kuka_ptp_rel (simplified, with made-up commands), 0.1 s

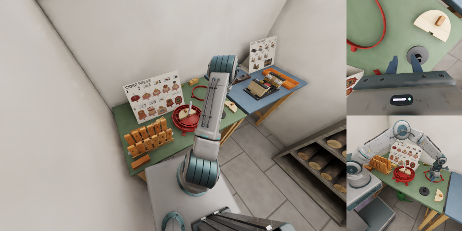R joints 33 52 -18 75 17 55 -5, 511 -427 118, -1 1 -100, -75 -66 0, 35. Torso joints 561. Base. Camera -6 126 764, 57 -19 -80, -32 -95 0

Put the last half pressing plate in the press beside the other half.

PTP_REL {A1 2.02, A2 2.98, A3 -1.14, A4 -4.52, A5 1.34, A6 2.01, A7 4.33}
